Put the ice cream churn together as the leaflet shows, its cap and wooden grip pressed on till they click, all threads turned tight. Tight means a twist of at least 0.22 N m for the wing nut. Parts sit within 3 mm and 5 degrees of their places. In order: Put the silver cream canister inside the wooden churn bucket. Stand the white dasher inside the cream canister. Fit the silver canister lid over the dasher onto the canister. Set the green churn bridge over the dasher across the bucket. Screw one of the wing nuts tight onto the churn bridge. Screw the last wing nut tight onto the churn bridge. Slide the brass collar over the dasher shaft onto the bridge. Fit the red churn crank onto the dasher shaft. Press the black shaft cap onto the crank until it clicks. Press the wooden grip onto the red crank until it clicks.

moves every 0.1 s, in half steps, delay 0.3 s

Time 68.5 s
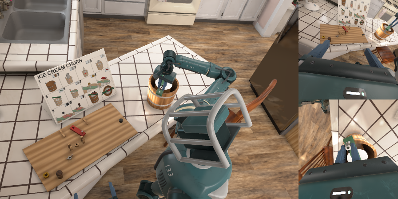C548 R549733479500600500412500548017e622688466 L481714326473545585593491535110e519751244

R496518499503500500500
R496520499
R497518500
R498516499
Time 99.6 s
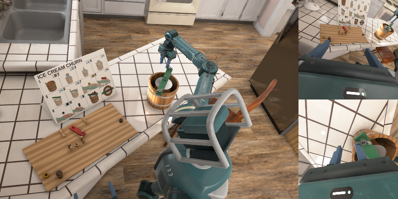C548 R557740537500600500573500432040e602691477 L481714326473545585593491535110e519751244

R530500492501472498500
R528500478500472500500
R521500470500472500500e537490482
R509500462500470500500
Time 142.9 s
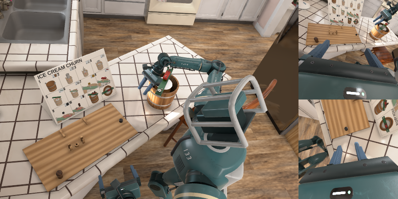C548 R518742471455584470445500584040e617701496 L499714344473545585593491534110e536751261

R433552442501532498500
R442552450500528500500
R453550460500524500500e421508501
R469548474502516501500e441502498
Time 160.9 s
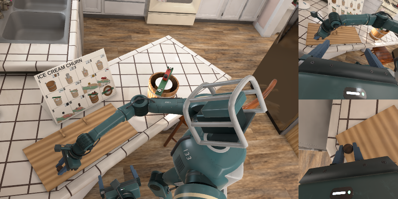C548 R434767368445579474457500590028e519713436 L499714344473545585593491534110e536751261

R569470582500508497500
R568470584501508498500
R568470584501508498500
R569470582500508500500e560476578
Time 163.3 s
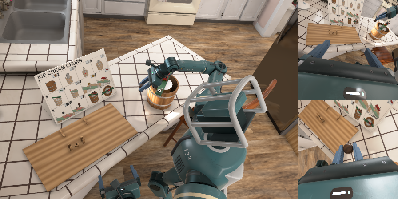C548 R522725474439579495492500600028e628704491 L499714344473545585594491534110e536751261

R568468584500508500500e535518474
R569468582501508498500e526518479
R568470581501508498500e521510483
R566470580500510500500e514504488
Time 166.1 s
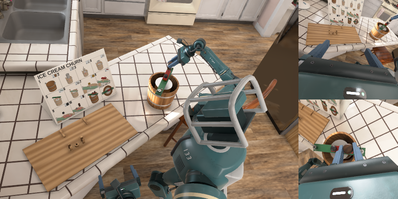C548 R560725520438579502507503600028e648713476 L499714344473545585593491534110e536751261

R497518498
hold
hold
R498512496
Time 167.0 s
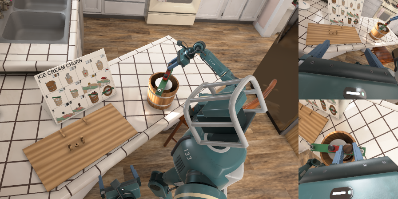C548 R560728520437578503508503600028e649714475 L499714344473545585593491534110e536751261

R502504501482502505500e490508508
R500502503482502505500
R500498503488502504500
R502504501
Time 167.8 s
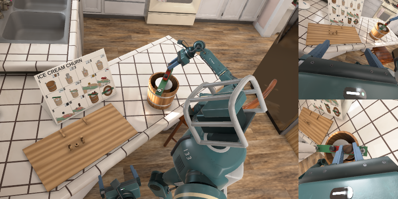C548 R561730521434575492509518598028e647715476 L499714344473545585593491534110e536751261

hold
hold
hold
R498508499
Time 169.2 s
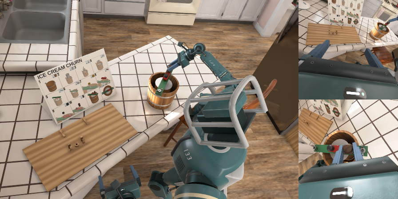C548 R561732521433573493509518598028e648716475 L499714343473545585593491534110e536751261

R498490496513500495500
R498488496519500494500e502502497
R498490496516500494500e501500498
R500490497509500497500
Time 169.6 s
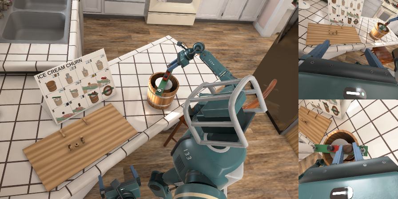C548 R561731520436576495509514599028e649714475 L499714344473545585593491534110e536751261

R501488498
R501486498
hold
R500494500
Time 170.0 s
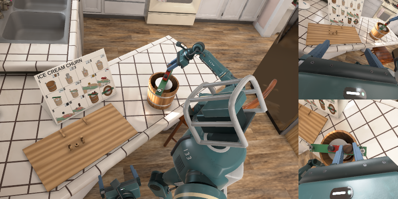C548 R560729520439579504510503599028e649714475 L499714344473545585593491534110e536751261

hold
hold
hold
R500502497
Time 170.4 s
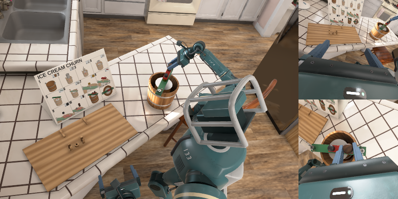C548 R560728520438579504510503599028e649714475 L499714344473545585593491534110e536751261

R500506497
R500510497
R501508498
R501504498
hold
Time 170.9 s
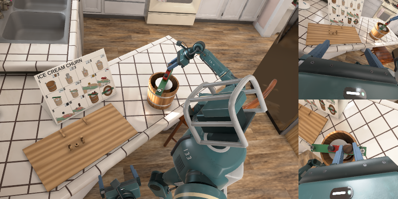C548 R560729520438579504510503599028e649714475 L499714344473545585593491534110e536751261

hold
R500500497500500500522
hold
hold
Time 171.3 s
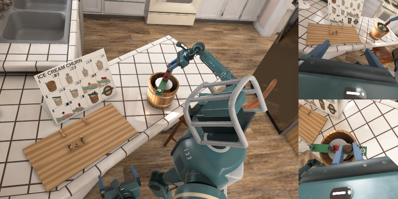C548 R560730519438579504510503599028e649714475 L499714344473545585593491534110e536751261

hold
hold
hold
hold
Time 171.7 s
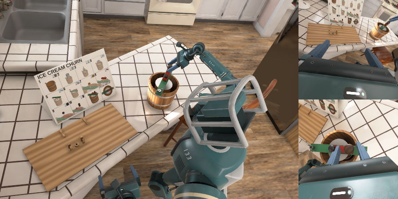C548 R560730519438579504510503599050e649714474 L499714344473545585593491534110e536751261

hold
R499486502
R500470500500500500540
R502446497500500500540
R504430488500500500540e487490515
R508434467500500500540
R516448445500500500539
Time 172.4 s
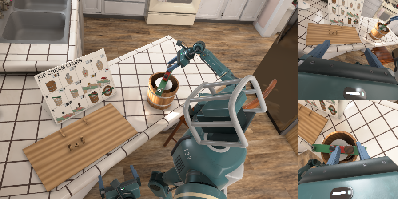C548 R560725519438579504510503599058e648712476 L499714344473545585593491534110e536751261

R522462430
R524472427
R520480433e518512478
R516484445e510512485
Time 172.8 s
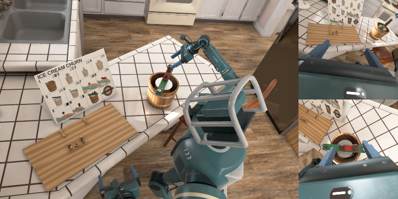C548 R563712511438579504510503599094e650712475 L499714344473545585593491534110e536751261

R511488464
R506494477
R502498490
hold
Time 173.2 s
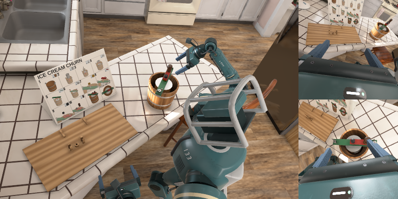C548 R567708497438579504510503599110e653713471 L499714344473545585593491534110e536751261

R500500500
hold
hold
hold
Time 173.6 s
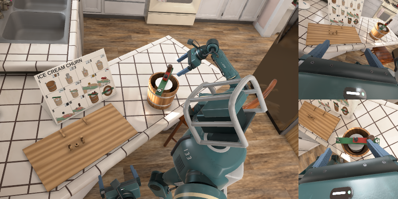C548 R568707495438579504510503599110e653713470 L499714344473545585593491534110e536751261

hold
hold
hold
hold
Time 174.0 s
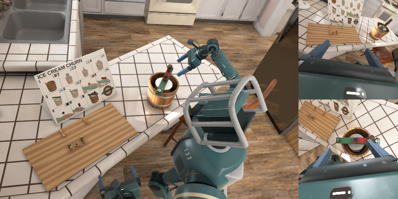C548 R568707495438579504510503599110e653713470 L499714344473545585593491534110e536751261

hold
hold
hold
hold
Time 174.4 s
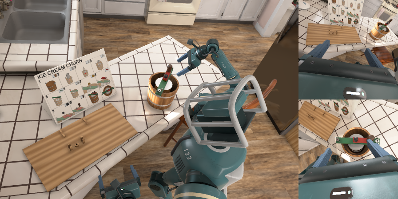C548 R568707495438579504510503599110e653713470 L499714344473545585593491534110e536751261

done
